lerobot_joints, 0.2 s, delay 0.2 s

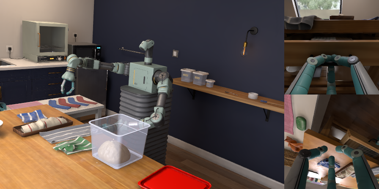R joints 98 24 -84 62 -131 105 98, 691 -185 1017, 29 3 -96, 4 100 4, 26, tips 0 -21 147, 18 10 147, -18 11 147. L joints 42 29 -78 89 -27 -72 -116, 661 148 801, 100 0 -4, 2 -87 50, 0, tips 0 6 142, 2 -4 142, -5 -4 143. Torso joints 314. Base. Camera 1769 1615 1579, -70 -67 -25, -70 71 9
{"right_j1.pos": 98.1, "right_j2.pos": 24.1, "right_j3.pos": -84.0, "right_j4.pos": 62.3, "right_j5.pos": -130.6, "right_j6.pos": 105.2, "right_j7.pos": 97.8, "right_grip.pos": 18, "right_thumb_x.pos": 0.0, "right_thumb_y.pos": -21.1, "right_thumb_z.pos": 146.9, "right_index_x.pos": 18.0, "right_index_y.pos": 10.4, "right_index_z.pos": 146.6, "right_middle_x.pos": -18.0, "right_middle_y.pos": 10.6, "right_middle_z.pos": 146.9, "left_j1.pos": 42.3, "left_j2.pos": 29.1, "left_j3.pos": -78.4, "left_j4.pos": 89.0, "left_j5.pos": -27.1, "left_j6.pos": -71.7, "left_j7.pos": -116.0, "left_grip.pos": 0, "left_thumb_x.pos": 0.0, "left_thumb_y.pos": 5.7, "left_thumb_z.pos": 142.1, "left_index_x.pos": 2.1, "left_index_y.pos": -3.7, "left_index_z.pos": 141.7, "left_middle_x.pos": -4.9, "left_middle_y.pos": -3.8, "left_middle_z.pos": 142.7, "t1.pos": 313.8, "forward.pos": 0.0, "left.pos": 0.0, "turn_left.pos": 0.0}

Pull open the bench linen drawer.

{"right_j1.pos": 98.2, "right_j2.pos": 24.2, "right_j3.pos": -84.0, "right_j4.pos": 62.6, "right_j5.pos": -130.6, "right_j6.pos": 105.3, "right_j7.pos": 97.9, "right_grip.pos": 18, "right_thumb_x.pos": 0.0, "right_thumb_y.pos": -20.6, "right_thumb_z.pos": 146.7, "right_index_x.pos": 17.3, "right_index_y.pos": 9.9, "right_index_z.pos": 146.6, "right_middle_x.pos": -18.1, "right_middle_y.pos": 10.4, "right_middle_z.pos": 146.6, "left_j1.pos": 37.1, "left_j2.pos": 32.2, "left_j3.pos": -77.5, "left_j4.pos": 99.0, "left_j5.pos": -26.9, "left_j6.pos": -78.1, "left_j7.pos": -117.7, "left_grip.pos": 24, "left_thumb_x.pos": 0.0, "left_thumb_y.pos": -17.1, "left_thumb_z.pos": 125.5, "left_index_x.pos": -25.5, "left_index_y.pos": 14.6, "left_index_z.pos": 112.9, "left_middle_x.pos": 24.3, "left_middle_y.pos": 14.2, "left_middle_z.pos": 112.0, "t1.pos": 313.8, "forward.pos": -0.1, "left.pos": 0.0, "turn_left.pos": 0.0}
